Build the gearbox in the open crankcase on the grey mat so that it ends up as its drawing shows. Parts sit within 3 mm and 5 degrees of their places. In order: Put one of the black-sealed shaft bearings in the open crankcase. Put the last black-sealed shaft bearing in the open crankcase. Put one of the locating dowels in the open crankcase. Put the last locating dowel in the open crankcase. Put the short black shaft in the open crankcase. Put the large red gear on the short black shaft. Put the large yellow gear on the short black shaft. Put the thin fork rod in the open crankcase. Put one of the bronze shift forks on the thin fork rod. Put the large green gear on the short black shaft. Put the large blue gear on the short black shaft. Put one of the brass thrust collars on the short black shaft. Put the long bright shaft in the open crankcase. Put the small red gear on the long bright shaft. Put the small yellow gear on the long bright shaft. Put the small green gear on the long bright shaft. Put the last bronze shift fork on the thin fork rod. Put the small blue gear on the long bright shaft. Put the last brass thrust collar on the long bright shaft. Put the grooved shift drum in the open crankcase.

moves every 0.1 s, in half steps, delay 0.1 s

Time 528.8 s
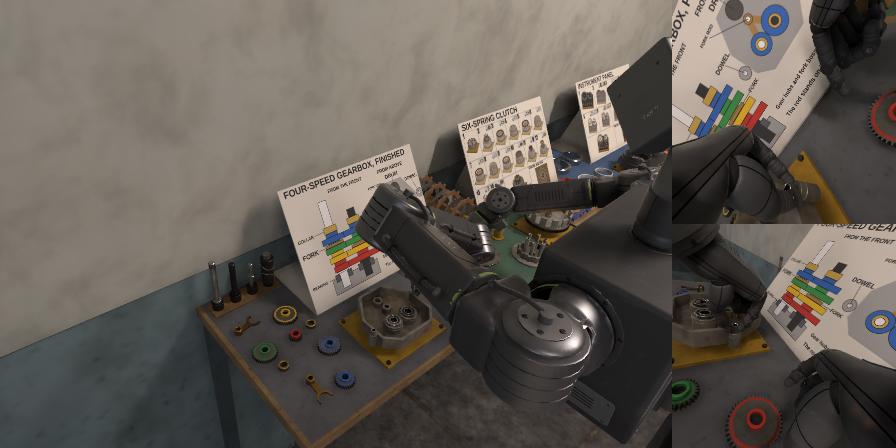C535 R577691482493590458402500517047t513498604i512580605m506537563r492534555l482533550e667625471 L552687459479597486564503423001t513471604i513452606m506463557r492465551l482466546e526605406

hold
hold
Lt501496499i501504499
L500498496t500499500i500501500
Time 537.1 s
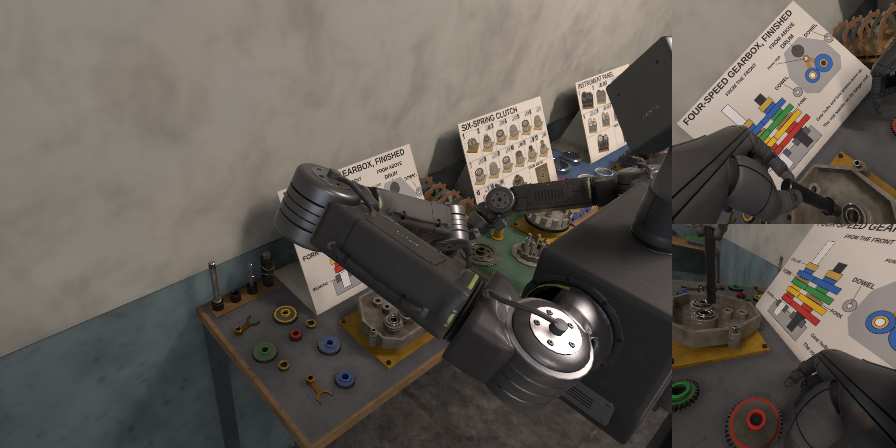C535 R577691482493590458402500517047t513498604i512580605m506537563r492534555l482533550e667624472 L543659443498600504549504413002t513471605i514450606m505462553r492465548l482466543e498584381

L519500492e519488516
hold
hold
Lt503483494r500499499l500499500
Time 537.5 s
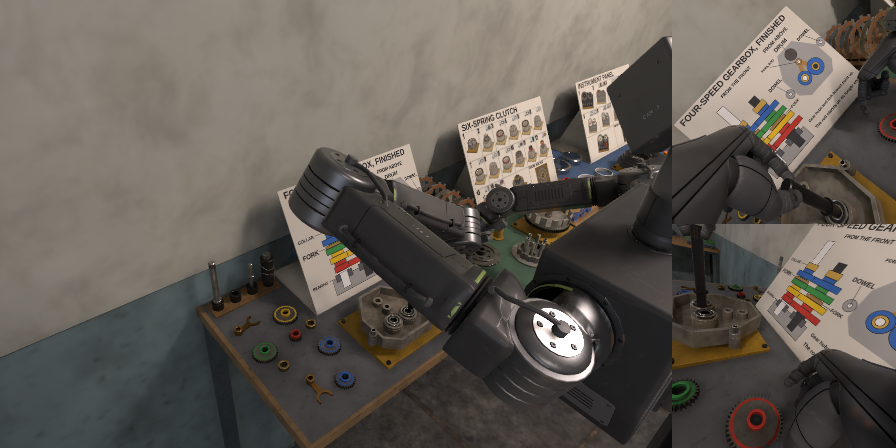C535 R577691482493590458402500517047t513498604i512580605m506537563r492534555l482533550e667624472 L547660442498600504549504413002t513471605i514450606m505462553r492465548l482466543e502580385

hold
hold
hold
L498498498
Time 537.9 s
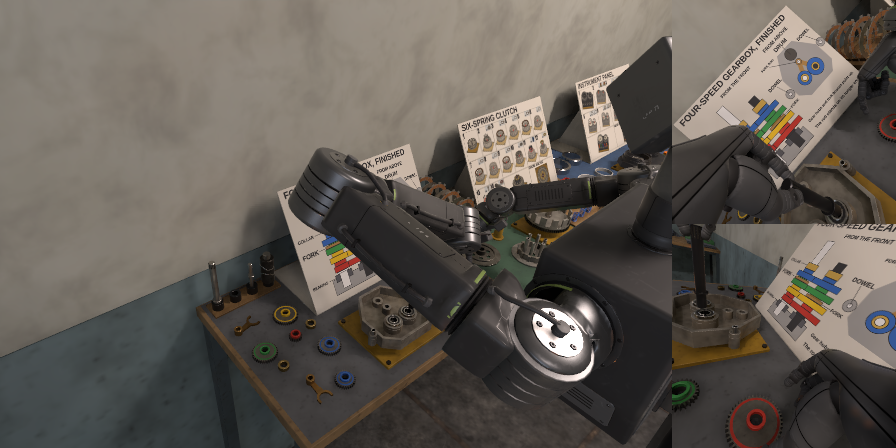C535 R577691482492590458402500517047t513498604i512580605m506537563r492534555l482533550e667624472 L547660442498600504549504413002t514471605i514450606m505462553r492464547l481465543e502580385

hold
hold
hold
R499514490 L494500495
